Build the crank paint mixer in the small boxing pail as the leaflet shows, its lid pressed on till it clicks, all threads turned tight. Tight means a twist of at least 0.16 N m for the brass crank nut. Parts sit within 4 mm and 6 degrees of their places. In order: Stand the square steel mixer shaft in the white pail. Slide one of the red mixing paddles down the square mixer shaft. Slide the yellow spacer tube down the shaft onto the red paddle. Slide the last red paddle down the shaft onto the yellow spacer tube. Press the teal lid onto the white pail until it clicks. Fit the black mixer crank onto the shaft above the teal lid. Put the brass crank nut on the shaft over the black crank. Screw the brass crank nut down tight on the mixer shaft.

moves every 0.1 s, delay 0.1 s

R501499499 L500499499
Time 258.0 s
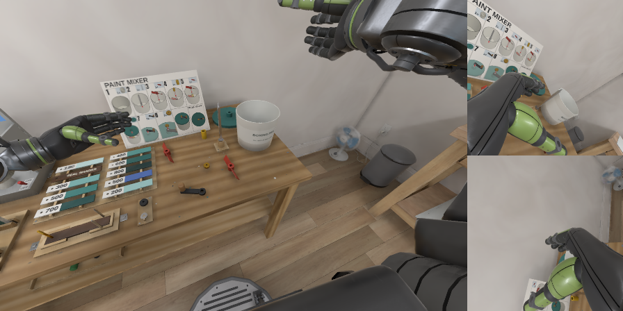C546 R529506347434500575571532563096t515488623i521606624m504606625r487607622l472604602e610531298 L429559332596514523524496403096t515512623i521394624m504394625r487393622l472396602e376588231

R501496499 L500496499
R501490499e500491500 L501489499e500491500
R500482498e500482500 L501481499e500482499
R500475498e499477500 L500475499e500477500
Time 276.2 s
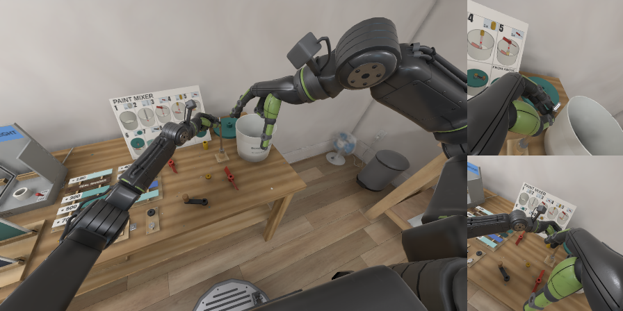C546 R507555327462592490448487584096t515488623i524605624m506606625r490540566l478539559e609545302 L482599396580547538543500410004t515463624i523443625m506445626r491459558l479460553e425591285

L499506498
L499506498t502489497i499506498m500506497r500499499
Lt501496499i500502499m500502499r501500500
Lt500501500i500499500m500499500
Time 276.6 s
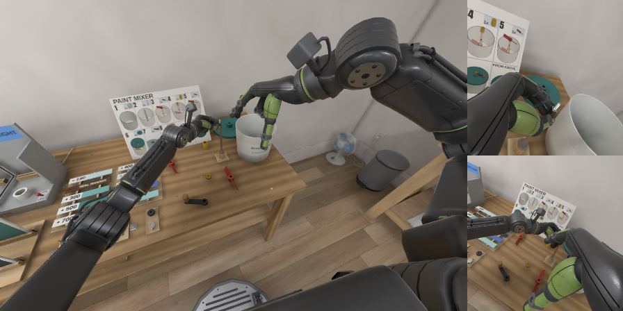C546 R507555327462592490448487584096t515488623i524605624m506606625r490540566l478539559e609545302 L482602396580547538543500410004t514463624i523444625m506445625r490458556l478459552e425592285

Lt500503500i500497500m500496500r500501501
Lt500505500i500495500m500494500
L499499499t500509500i500491500m500489500r499501504l501502502
Lt500506500i500493500l500502506
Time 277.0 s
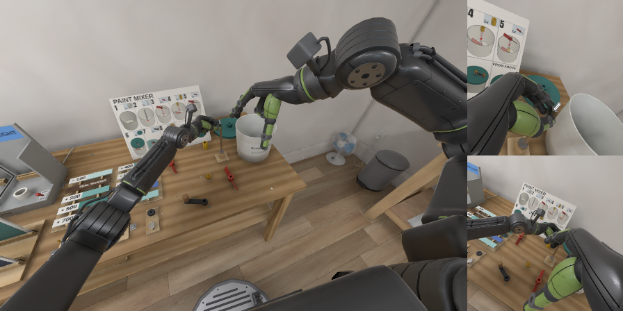C546 R507555327462592490448487584096t515488623i524605624m506606625r490540566l478539559e609545302 L482602396580547538543500410012t514467625i524439625m506441625r490459557l478459552e425592285

Li500496500m500495500r500499505l500501505
Lr500500505l500500503
Lr500500504l501500502
Lr500501503
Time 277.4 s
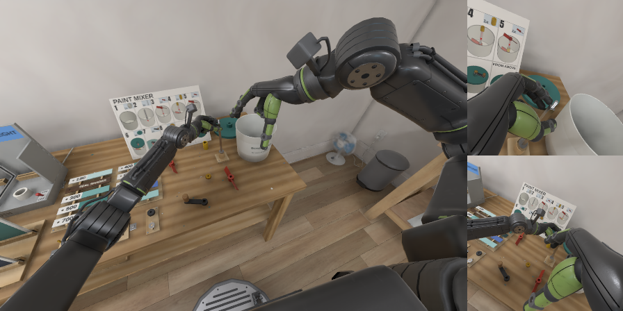C546 R507555327462592490448488584096t515488623i524605624m506606625r490540566l478539559e609545302 L482602396580547538543500410023t514472625i524434625m506434625r490459563l478461557e425592285

L500499499500504500500l500500502
L500499500500509500500r500500501
L498499501500513500500l500500501
L498499502500515500500
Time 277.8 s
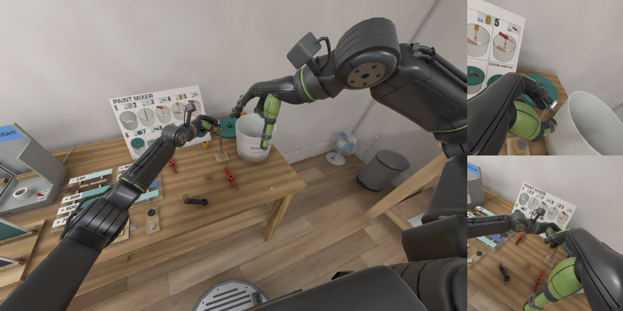C546 R507555327462592490448487584096t515488623i524605624m506606625r490540566l478539559e609545302 L482602396583547530534500406023t514472625i524434625m506434625r490460566l478461559e424588287

L499498502500516500500
L501498501500515500500
L502498499500511500500
L501498498501507500500
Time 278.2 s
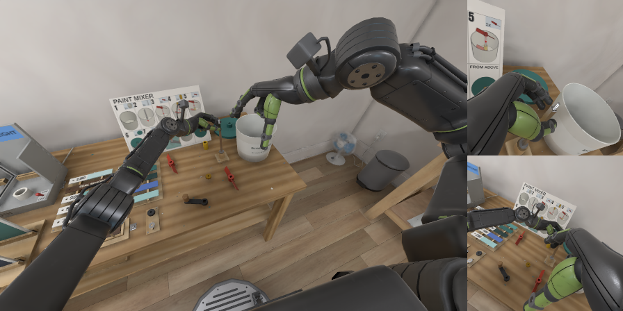C546 R507555327462592490448488584096t515488623i524605624m506606625r490540566l478539559e609545302 L482602397588547511512499401023t514472625i524434625m506434625r490460566l479461559e432580292

R499499498 L500498497
hold
hold
Lt501494500i500505500m501505500
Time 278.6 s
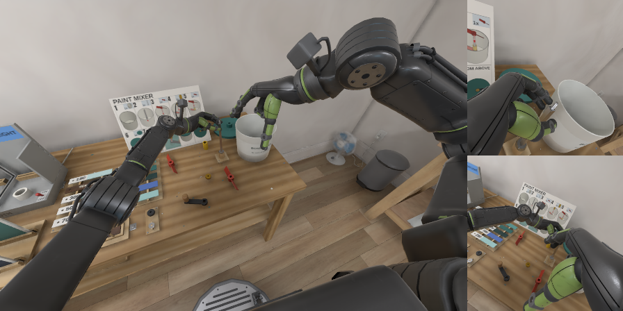C546 R507555327462592490448487584096t515488623i524605624m506606625r490540566l478539559e609545302 L482602396588547507508500400023t514472625i524434625m506434625r490460566l479461559e433579293

L499499498
Li500505500m500505500
Lt500495500i500506500m500505500
Lt500495500i500505500m500505500
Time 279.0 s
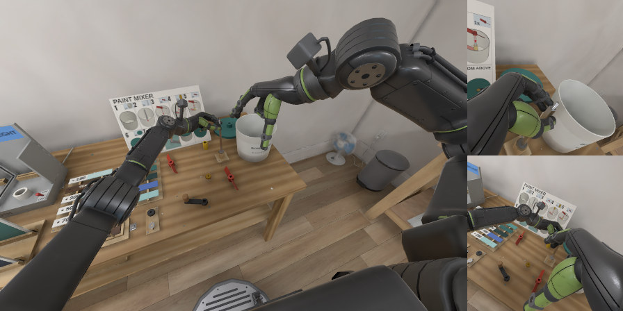C546 R507555327462592490448487584096t515488623i524605624m506606625r490540566l478539559e609545302 L482602397588547507508500400013t515467625i524439626m506439625r490460566l479461559e433579293

Lt500495500i500506500m500505500
Lt500500499
Lt500494498i499503499m500503499
Lt501488496i499505498m499504497r500500497l500500498
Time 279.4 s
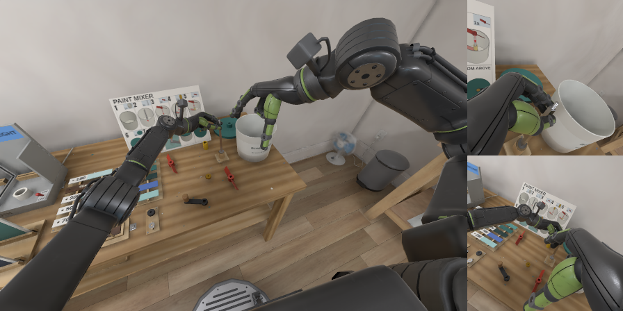C546 R507555327462592490448487584096t515488623i524605624m506606625r490540566l478539559e609545302 L482602397588547507508500400008t515466625i524444626m507443626r490460566l479461559e433579293

Lt502483494i499505497m499506496l501500497
L499497498r500500497
L499492498i498507497m500507497r500500497l501499497e496494502
L500486497t501486495r500500497e492492502
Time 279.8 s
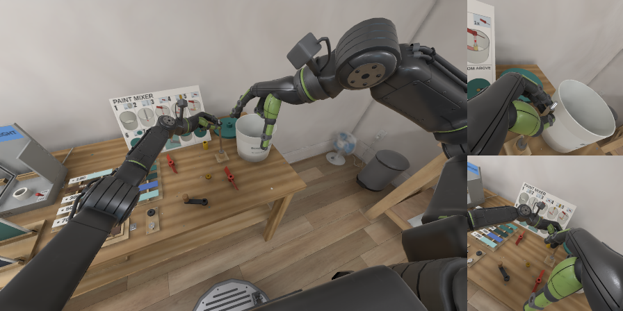C546 R507555327462592490448487584096t515488623i524605624m506606625r490540566l478539559e609545302 L482602397588547507508500400005t515463624i524443625m506443625r490460563l479461557e433579293

L499488497l500500498
Lr500500497l500500498
hold
Lr500499497l500499498
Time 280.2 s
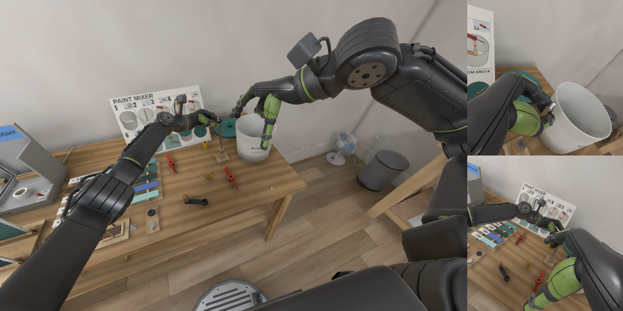C546 R507555327462592490448487584096t515488623i524605624m506606625r490540566l478539559e609545302 L482599396588547507508500400004t515463624i523444625m507443625r490460560l479460554e431577293

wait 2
Lm499508497r500499499l500499499
L499498497
hold
Lr499499499
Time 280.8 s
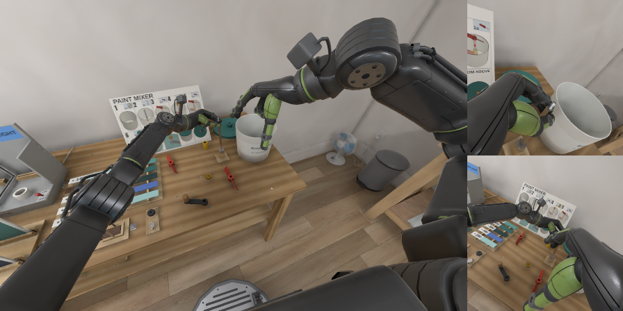C546 R507555327462592490448488584096t515488623i524605624m506606625r490540566l478539559e609545302 L482599396588547507508500400004t515463624i523444625m506443625r490458557l478459551e430577293

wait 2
L499501497
L499504497
L499505497
L500505498t501490497i499505499m500506498
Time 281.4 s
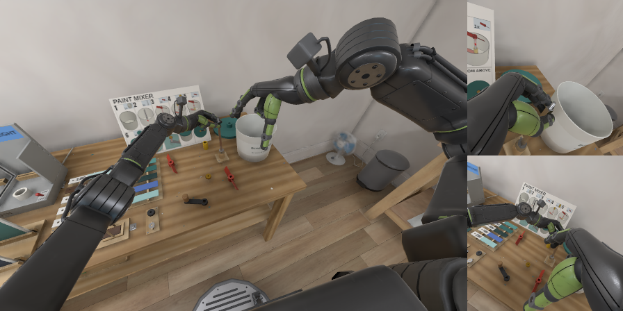C546 R507555327462592490448487584096t515488623i524605624m506606625r490540566l478539559e609545302 L482600396588547507508500400004t515463624i523444625m506443625r490458556l478459551e431578293

Lt500496499i500502499m500502499
Lt500501500i500499500m500499500
L499499497t500503500i500497500m500497500
Lt500505500i500495500m500495500
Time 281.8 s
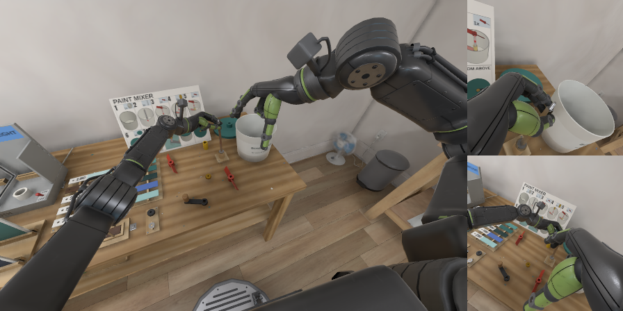C546 R507555327462592490448487584096t515488623i524605624m506606625r490540566l478539559e609545302 L482602396588547507508500400007t515465624i524443625m506442626r490458556l478459551e432578293

Lt500508500i500492500m500491500r500500503l500501502
Lt500506500m500494500r500501504l501502506
Lr500502507
Lr500500504l500500502
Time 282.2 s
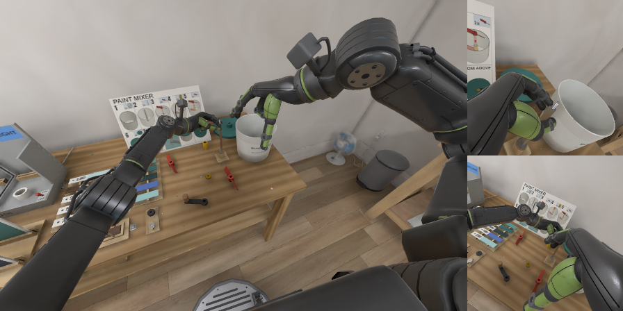C546 R507555327462592490448488584096t515488623i524605624m506606625r490540566l478539559e609545302 L482602396588547507508500400022t515472624i524435625m506434625r490458560l478460555e432579293

Lr500499503l500500502
L499498498500499500500r500500502l500500502
L497498497500495500500r500500502l501501503
L497498496500492500500e480507493
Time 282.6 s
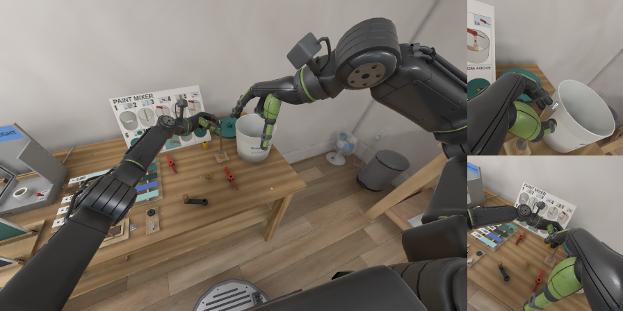C546 R507555327462592490448487584096t515488623i524605624m506606625r490540566l478539559e609545302 L482602396588547508509500400023t515472624i524434625m506434625r490458564l478460558e431579293

L497499496500492500500r500501501
L498498496500493499500
Lr500501501
hold
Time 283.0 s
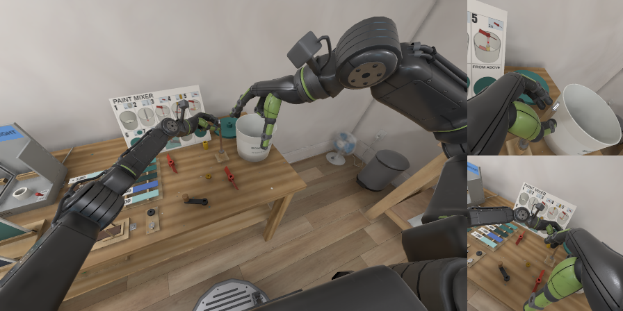C546 R507555327462592490448487584096t515488623i524605624m506606625r490540566l478539559e609545302 L482601396586547518521500402023t515472624i524434625m506434625r490460565l479461559e423581290

hold
Lt500496500i500505500m500505500
hold
Lt500496500i500505500m500505500
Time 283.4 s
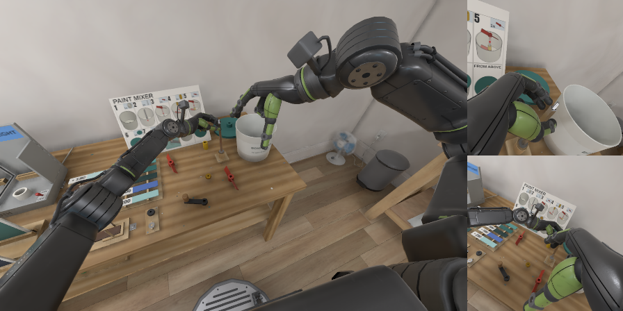C546 R507555327462592490448487584096t515488623i524605624m506606625r490540566l478539559e609545302 L482601396586547518521500402022t515472624i524435625m506435626r490460566l479461559e423581290

Lt500496500i500505500m500506500
Lt500496500i500505500m500505500
Lt500496500i500505500m500506500
Lt500496500i500505500m500506500
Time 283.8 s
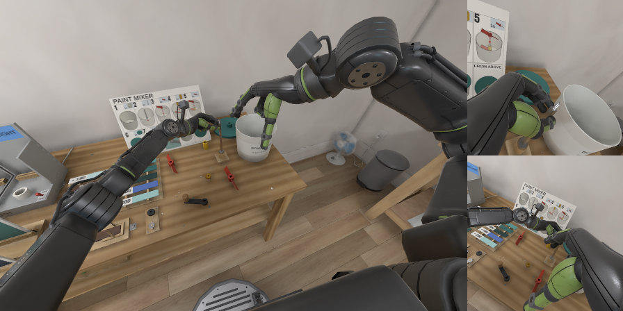C546 R507555327462592490448487584096t515488623i524605624m506606625r490540566l478539559e609545302 L482601396587547518521500402008t515466624i524443626m506443626r490460566l479461559e423581290

Lt500499500i500501500m500501500
Lt501494498i499503499m500502498r500500499
Lt501488496i499504498m500504497r500500497l500500498
Lt502485495i499506497m500507496l501500497
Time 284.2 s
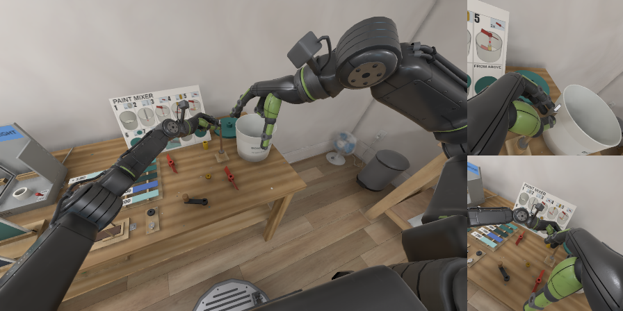C546 R507555327462592490448487584096t515488623i524605624m506606625r490540566l478539559e609545302 L482601396587547518521500402006t515466624i524444626m506444626r490460565l479461559e423581290

Li499507497r500500497
L500495498i498508497m499507497r500500497l501499497
L500489498
L499487498r500500497l500500498
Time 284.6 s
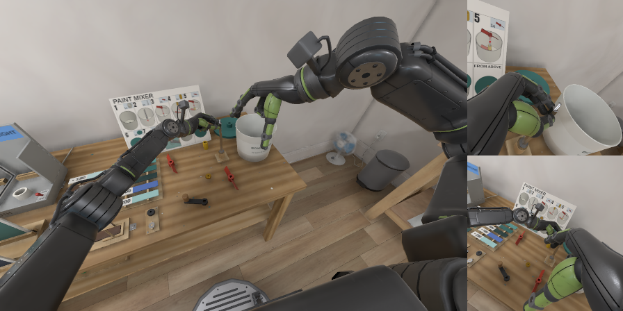C546 R507555327462592490448488584096t515488623i524605624m506606625r490540566l478539559e609545302 L482601396586547518521500402004t515464624i524444625m506446625r490460561l479461556e423580290

Lt502487496r500499497l500500498
L499495498
Lm500505498r500499497l500499498
hold
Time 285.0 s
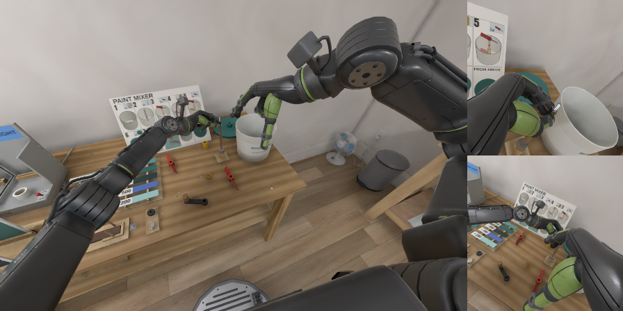C546 R507555327462592490448487584096t515488623i524605624m506606625r490540566l478539559e609545302 L482598396586547518521500402004t514464624i523444625m506446625r490459559l479460553e422580290

hold
L499500497500495500500r500499499l500499499
L499501496500491500500
L500502495500489500500
